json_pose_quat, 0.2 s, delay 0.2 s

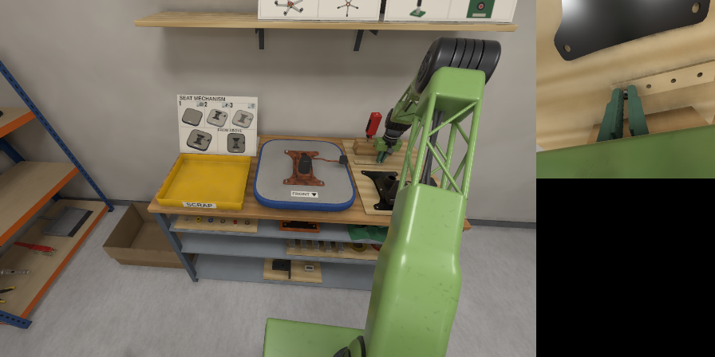R 948 -268 816, 0 0 -100, -5 100 0, 10. Base. Camera 22 204 1534, 72 8 -69, 11 -99 0
{"arm": {"position": [0.948, -0.268, 0.816], "rotation": [0.001, -0.027, 1.000, 0.000], "gripper": 0.010}, "base": [0.000, 0.000, 0.000]}

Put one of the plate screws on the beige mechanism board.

{"arm": {"gripper": 0.020}}
